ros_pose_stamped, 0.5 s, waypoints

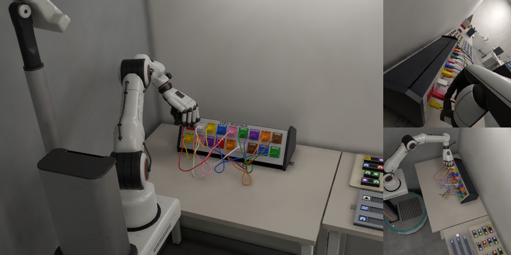R 699 86 134, -9 0 -100, -4 -100 0, 0, tips 24 56 154, 26 75 157, 9 62 100, -14 57 89, -30 56 80. Base. Camera -962 -686 1178, 79 36 -50, 37 -93 -7
pose: {position: {x: 0.6989, y: 0.0861, z: 0.1344}, orientation: {x: -0.999, y: 0.018, z: 0.043, w: 0.000}}
gripper: {position: 0.0000}
thumb: {thumb_x: 0.0238, thumb_y: 0.0560, thumb_z: 0.1536}
index: {index_x: 0.0264, index_y: 0.0754, index_z: 0.1565}
middle: {middle_x: 0.0090, middle_y: 0.0617, middle_z: 0.1000}
ring: {ring_x: -0.0139, ring_y: 0.0570, ring_z: 0.0891}
little: {little_x: -0.0299, little_y: 0.0562, little_z: 0.0801}
base: {forward: 0.0000, left: 0.0000, turn_left: 0.000}

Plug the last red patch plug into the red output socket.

pose: {position: {x: 0.7169, y: 0.0889, z: 0.1251}, orientation: {x: -0.999, y: 0.015, z: 0.042, w: 0.000}}
thumb: {thumb_x: 0.0284, thumb_y: 0.0812, thumb_z: 0.1383}
index: {index_x: 0.0324, index_y: 0.0496, index_z: 0.1384}
middle: {middle_x: 0.0091, middle_y: 0.0618, middle_z: 0.0923}
ring: {ring_x: -0.0138, ring_y: 0.0584, ring_z: 0.0818}
little: {little_x: -0.0300, little_y: 0.0581, little_z: 0.0743}
base: {forward: -0.0007, left: -0.0002, turn_left: 0.000}
